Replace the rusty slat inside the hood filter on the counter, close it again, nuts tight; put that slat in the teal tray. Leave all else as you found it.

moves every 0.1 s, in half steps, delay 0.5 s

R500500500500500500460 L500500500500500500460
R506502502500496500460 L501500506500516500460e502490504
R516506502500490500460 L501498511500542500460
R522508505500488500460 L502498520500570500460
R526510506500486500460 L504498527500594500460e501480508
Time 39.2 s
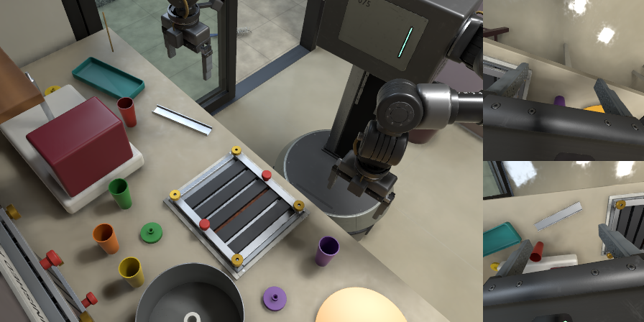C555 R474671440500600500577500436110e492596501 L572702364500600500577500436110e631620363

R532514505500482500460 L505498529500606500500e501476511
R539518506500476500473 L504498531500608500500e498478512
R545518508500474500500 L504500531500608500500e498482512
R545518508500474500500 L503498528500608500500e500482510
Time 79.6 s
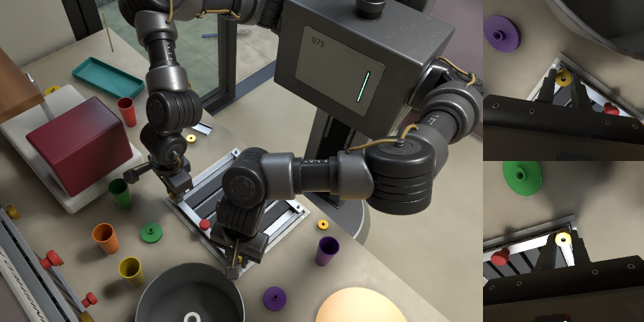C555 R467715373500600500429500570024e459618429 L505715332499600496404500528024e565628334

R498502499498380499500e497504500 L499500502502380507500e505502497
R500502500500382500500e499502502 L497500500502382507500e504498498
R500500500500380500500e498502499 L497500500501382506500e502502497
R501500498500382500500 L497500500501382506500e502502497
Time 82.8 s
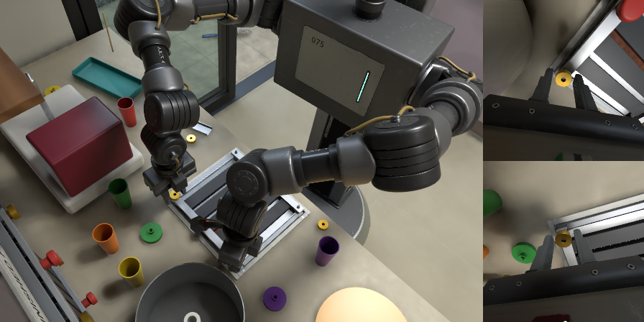C555 R467715373500600500584500555034e454627430 L505715332498600497548504588034e565620339

R502498501500520500500e503492500 L502498501500520500500
R500500500500432500500 L500500500502430504500
R501500498500390500500 L500500500502390504500
R500500500500382500500e513476500 L500500500502380504500
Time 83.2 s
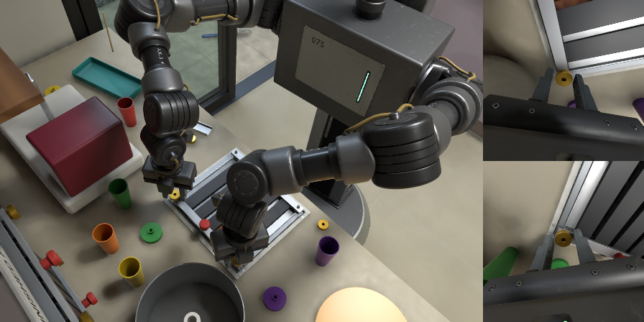C555 R467715373500600500596500471034e454628430 L505715332498600497598502520034e564619340

R500500500500384500500 L499500502502382507493
R500500500500384500492e516474500 L499500502502384507504
R500500500500384500500 L500500500502384507500
R499500502500382500500e508488499 L498500499501384506500
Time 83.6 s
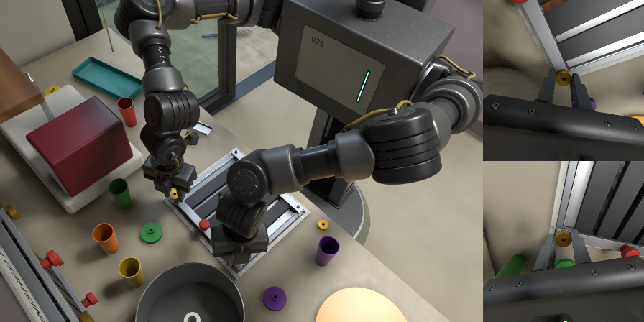C555 R467715373500600500597500475026e454626430 L505715332499600497597502524024e564618340

R499500502500382500500 L497500500502382504500
R497500500500382500500e500498500 L498500499502382504500e501512493
R498500499500384500500e496504502 L500500500502384504500e503496500
R500500500500384500500e499502502 L500500500502384504500e503498500
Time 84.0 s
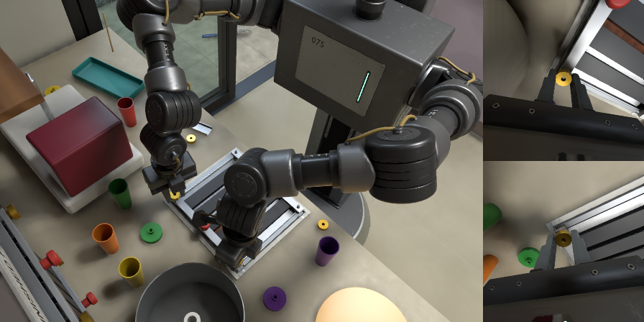C555 R467715373500600500581500559025e457621430 L505715332499600497543503590024e565624336

R500500500500384500500 L500500500502384504500e501500498
R498500499498382499500e502496501 L500500500502382504500e501496498
R498500499498382499500e493506502 L500500500502384504500e503500500
R498500499498384499500 L500500500503384505500e502502497
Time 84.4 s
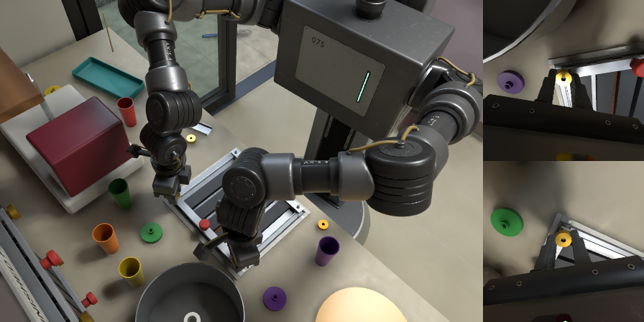C555 R467715373500600500504500600025e459619429 L505715332498600497457502590024e565629334

R498500499498382499500e496502502 L500500500503382505500e504498498
R498500499499384502500e496506502 L500500500501384506500e504502495
R500500500498384499500e497502500 L500500500501384506500e502500497
R501500498498382499500e497502500 L500500500502382507500e504500495
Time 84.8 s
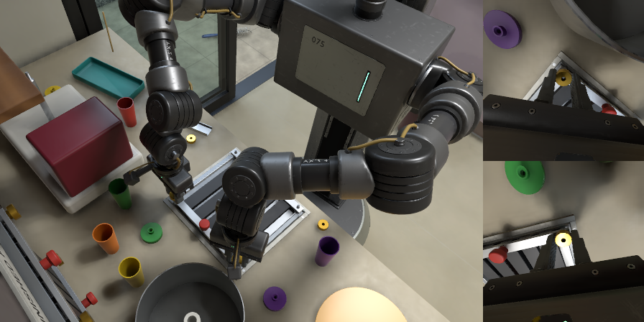C555 R467715373500600501426500567025e459618429 L505715332499600497403500524024e565628334

R501500498500384500500e500500500 L500500500502384504500e502502497
R501500498500382500500e499502502 L500500500502382504500e503498500
R501500498498384499500 L500500500502384504500e504500498
R501500498498382499500e499500502 L500500500501382506500e504500498
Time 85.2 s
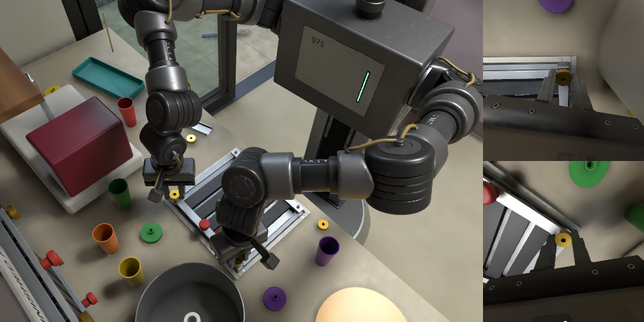C555 R467715373500600500401500485025e459619429 L505715332499600497420497440024e565628334

R501500498500384500500 L500500500501382506500
R501500498500390500500 L500500500502390504500e503514492
R500500500500430500500 L500500500502432504500
L500500500502476501500
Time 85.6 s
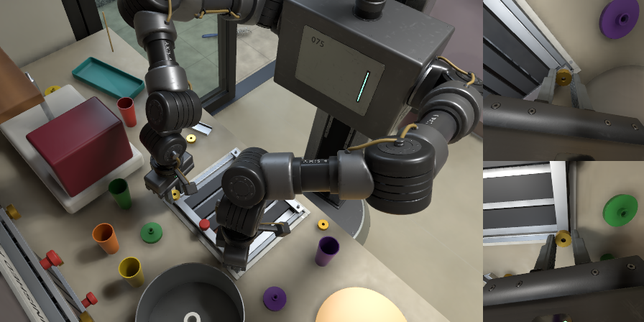C555 R467715373500600500449500414025e459619429 L505715332499600497495497400024e565628334

L500500500502496501500
hold
R500500500500508500510 L500500500500508500510
R500500500500548500509 L500500500500550500500e501484506
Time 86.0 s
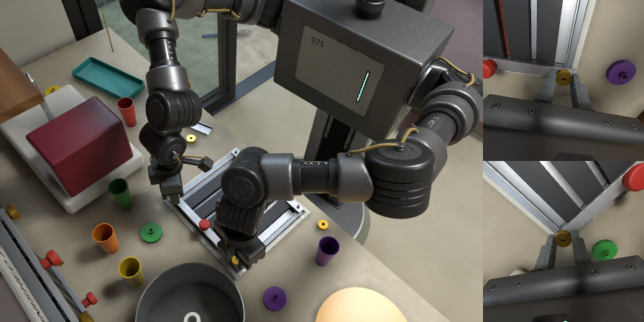C555 R467715373500600500527500404025e460617429 L505715332499600496569498428024e565630334

R500500500500594500500 L500500500500592497500
R500500500500614500500 L500498500498612496500
R500500500500614500500 L499498502498616496500e499472514
R500500500500614500500 L500498500498616496500
